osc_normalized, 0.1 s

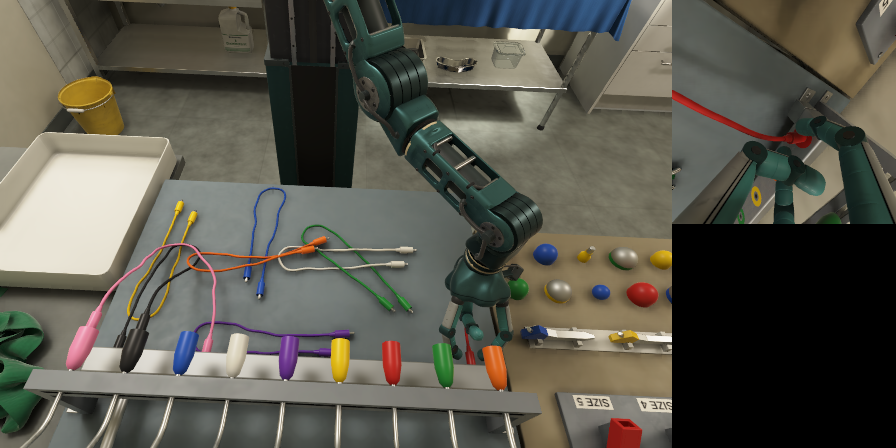R 547 297 906, 62 -1 -79, 79 0 62, 35, tips 0 30 106, 21 12 152, -21 12 152. Base. Camera 780 68 1526, -61 0 -79, -3 100 3

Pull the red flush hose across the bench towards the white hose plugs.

[-0.049, 0.008, -0.008, 0.002, 0.014, -0.028, 0.53, 0.000, 0.000, 0.000, 0.000, 0.000, 0.000, 0.000, 0.000, 0.000, 0.000, 0.000, 0.000]
